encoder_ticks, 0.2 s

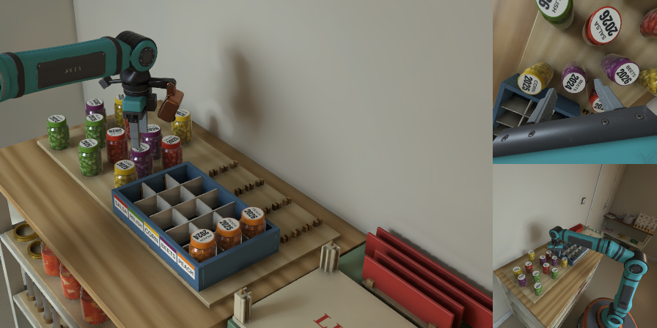R joints -28 8 89 0 83 55, 665 315 133, 0 0 -100, 46 89 0, 68. Camera 371 -1114 946, 32 79 -53, 93 -36 3
1734,2140,3061,2047,2991,2671,68

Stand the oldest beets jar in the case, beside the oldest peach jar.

1735,2141,3077,2047,2974,2671,68
